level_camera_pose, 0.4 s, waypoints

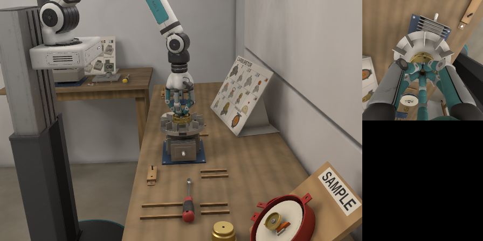R -17 440 1341, 1 100 0, -83 1 56, 17, tips 0 -17 145, 16 -5 144, 9 13 144, -10 13 144, -16 -5 145. Base. Camera 1446, -1 34 94, 100 4 0
R496610585501600500417501556017t500500500i500500500m500500500r500500500l500500500 B500500500

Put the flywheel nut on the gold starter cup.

R496612585505600494417507556002t500520487i472506479m485478481r514480484l528506479
